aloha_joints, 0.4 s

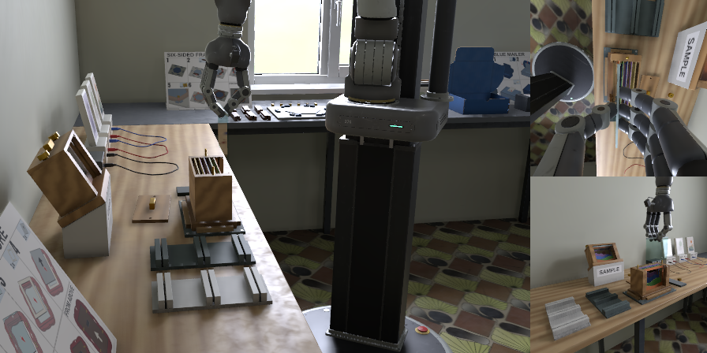R joints -11 4 -64 127 -9 53 -13, 318 -320 297, 6 -9 -99, 55 -83 10, 0, tips 0 -13 175, 30 6 178, 0 8 177, -30 8 177. Torso joints 778. Base. Camera 1735 382 596, -88 -36 -29, -39 92 2
[-0.200, 0.075, -1.117, 2.219, -0.154, 0.918, -0.232, 0.00, 0.000, -0.013, 0.175, 0.030, 0.006, 0.178, 0.000, 0.008, 0.177, -0.030, 0.008, 0.177, 0.778, 0.000, 0.000, 0.000]

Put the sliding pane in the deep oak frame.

[-0.155, 0.147, -1.090, 2.234, -0.043, 0.866, -0.290, 0.00, 0.000, 0.004, 0.166, 0.030, -0.005, 0.172, 0.000, -0.001, 0.174, -0.030, -0.001, 0.174, 0.778, 0.000, 0.000, 0.000]
